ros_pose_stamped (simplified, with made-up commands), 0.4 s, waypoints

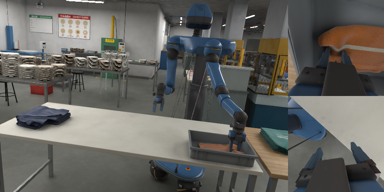R 334 -102 45, 7 0 -100, 100 7 7, 94. L 445 697 35, 0 0 -100, 64 -77 0, 40. Base. Camera 1801 1249 687, -67 -70 -25, -74 67 8
right_pose: {position: {x: 0.3341, y: -0.1015, z: 0.0455}, orientation: {x: 0.682, y: 0.730, z: 0.024, w: 0.025}}
right_gripper: {position: 0.0936}
left_pose: {position: {x: 0.4445, y: 0.6969, z: 0.0351}, orientation: {x: 0.940, y: 0.341, z: 0.000, w: 0.001}}
left_gripper: {position: 0.0399}
base: {forward: 0.0000, left: 0.0000, turn_left: 0.000}

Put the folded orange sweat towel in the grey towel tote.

right_pose: {position: {x: 0.3342, y: -0.1015, z: 0.0454}, orientation: {x: 0.682, y: 0.730, z: 0.024, w: 0.025}}
left_pose: {position: {x: 0.4413, y: 0.7014, z: 0.0347}, orientation: {x: 0.940, y: 0.340, z: 0.000, w: 0.001}}
left_gripper: {position: 0.0504}
base: {forward: -0.0001, left: 0.0000, turn_left: 0.000}
